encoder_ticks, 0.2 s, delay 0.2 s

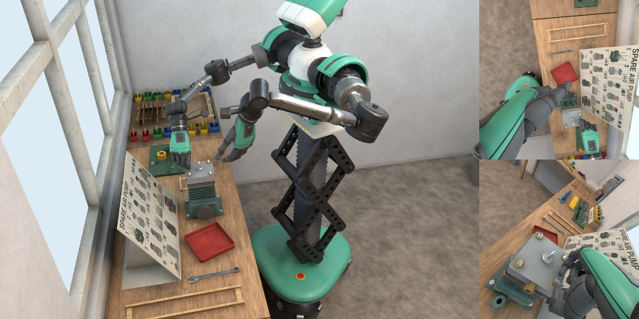R joints 73 20 -78 68 92 -58 -35, 546 26 193, 0 -1 -100, 25 97 -1, 10, tips 17 29 107, 18 64 108, 6 43 74, -10 40 64, -22 40 58. L joints 95 71 -72 90 -69 91 -49, 501 301 450, 32 -85 -42, 8 -41 91, 10, tips 69 -88 87, 29 -109 120, 5 -116 127, -18 -110 121, -41 -93 104. Torso joints 381. Base. Camera 838 1257 1057, -31 -77 -56, -91 40 -4
2877,2278,1166,2824,3095,1392,1650,10,17,29,107,18,64,108,6,43,74,-10,40,64,-22,40,58,3125,2860,1234,3068,1263,3081,1490,10,69,-88,87,29,-109,120,5,-116,127,-18,-110,121,-41,-93,104,381,0,0,2048

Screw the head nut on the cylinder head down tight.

2895,2177,1186,2616,3247,1235,1268,10,18,30,106,18,64,108,6,43,74,-10,40,66,-22,39,59,3125,2860,1233,3071,1263,3080,1492,10,68,-87,87,29,-110,120,5,-117,127,-18,-110,121,-41,-93,105,382,0,0,2048
